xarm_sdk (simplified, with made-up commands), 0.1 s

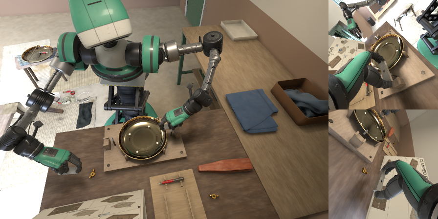R 643 -92 110, 31 4 -95, -12 99 1, 68, tips 15 5 124, 24 90 126, 6 86 125, -10 43 56, -22 42 51. L 412 321 104, 4 -4 -100, -24 97 -5, 71, tips 15 -5 126, 23 -90 126, 6 -90 125, -11 -43 56, -22 -42 51. Base. Camera 841 286 796, -60 -1 -80, -4 100 2
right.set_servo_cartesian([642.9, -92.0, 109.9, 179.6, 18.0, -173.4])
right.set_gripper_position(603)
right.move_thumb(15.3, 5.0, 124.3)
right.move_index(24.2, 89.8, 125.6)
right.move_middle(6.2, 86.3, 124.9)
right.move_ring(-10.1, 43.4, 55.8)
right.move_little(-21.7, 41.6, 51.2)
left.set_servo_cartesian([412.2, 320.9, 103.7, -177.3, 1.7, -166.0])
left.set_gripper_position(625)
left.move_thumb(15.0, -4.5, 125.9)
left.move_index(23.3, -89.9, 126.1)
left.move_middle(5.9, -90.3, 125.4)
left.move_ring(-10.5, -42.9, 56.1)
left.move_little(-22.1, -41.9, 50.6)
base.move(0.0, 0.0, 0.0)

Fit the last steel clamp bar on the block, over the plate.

right.set_servo_cartesian([591.9, -51.0, 127.5, 178.0, 20.7, -171.4])
right.set_gripper_position(471)
right.move_thumb(17.4, 34.8, 120.6)
right.move_index(23.0, 71.9, 124.7)
right.move_middle(5.6, 74.4, 123.0)
right.move_ring(-10.4, 42.9, 55.8)
right.move_little(-21.2, 41.6, 51.2)
left.set_servo_cartesian([412.4, 320.9, 104.0, -177.3, 1.7, -166.0])
left.set_gripper_position(497)
left.move_thumb(15.7, -29.5, 125.0)
left.move_index(22.6, -77.4, 126.1)
left.move_middle(6.2, -78.8, 124.4)
left.move_ring(-10.7, -43.1, 56.1)
left.move_little(-21.7, -42.0, 50.5)
base.move(0.1, 0.0, 0.0)
